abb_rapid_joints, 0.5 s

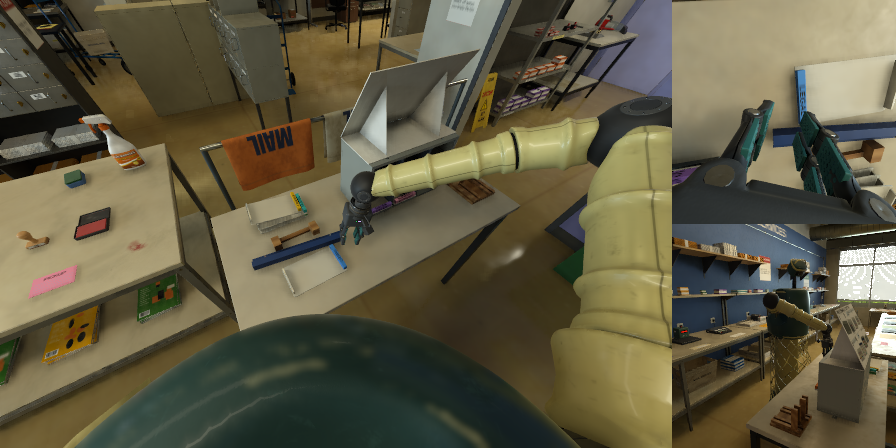R joints 103 27 59 116 -88 -54 -109, 598 26 108, -3 15 -99, -24 96 15, 38. Torso joints 763. Base. Head 8 51. Camera 125 10 766, 62 8 -78, 14 -99 0
MoveAbsJ [103.0,27.0,58.7,116.3,-87.6,-54.1,-109.3], vmax, fine, tool0;
g_MoveTo 37.5;
Set_torso [763.4];
Set_base [0.0,0.0,0.0];
Set_head [7.8,51.4];

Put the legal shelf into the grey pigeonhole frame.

MoveAbsJ [103.3,19.1,57.5,116.1,-89.7,-58.2,-120.3], vmax, fine, tool0;
g_MoveTo 38.1;
Set_head [7.9,51.4];
